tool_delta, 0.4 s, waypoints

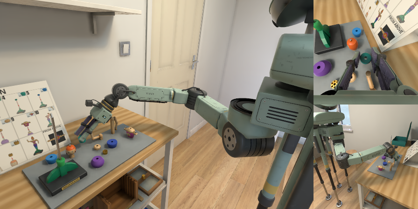R -297 429 658, -60 70 -39, -55 0 84, 30. Base. Camera 498, 2 39 92, 100 -5 0

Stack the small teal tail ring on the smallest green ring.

R621432423500501501490 B500500500
